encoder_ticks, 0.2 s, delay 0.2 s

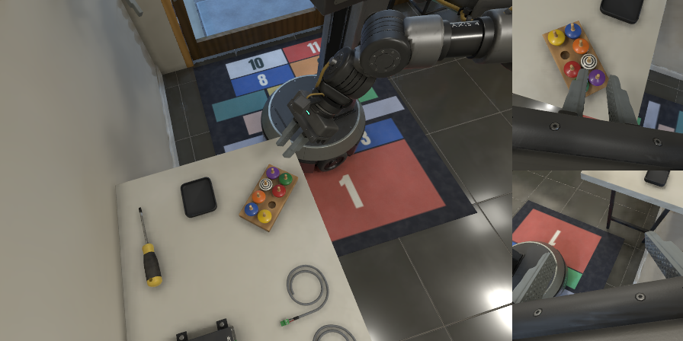R joints 97 26 -86 84 -53 41 -134, 552 -14 231, -23 77 -60, 88 42 20, 110. L joints 54 103 -53 136 -53 -18 -59, 415 514 147, 65 2 -76, 0 -100 -3, 24. Torso joints 649. Camera 568 826 733, -10 -44 -89, -91 40 -9
3148,2346,1066,3009,1447,2511,523,110,2657,3216,1443,3590,1448,1838,1379,24,649

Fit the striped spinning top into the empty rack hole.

3148,2346,1067,3010,1447,2512,523,110,2638,3155,1478,3562,1369,1820,1454,24,649
